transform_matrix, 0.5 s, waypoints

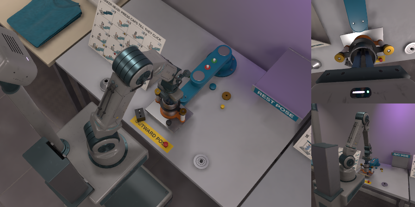R 403 -38 147, 0 0 -100, -9 -100 0, 12. Base. Camera -160 -522 1555, 32 33 -89, 68 -73 -3
matrix: 0.996 -0.091 -0.004 0.403 -0.091 -0.996 0.000 -0.038 -0.004 0.000 -1.000 0.147; gripper: 0.012
base: 0.000 0.000 0.000

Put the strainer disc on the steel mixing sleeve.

matrix: 0.996 -0.091 -0.006 0.403 -0.091 -0.996 0.000 -0.038 -0.006 0.000 -1.000 0.159; gripper: 0.020
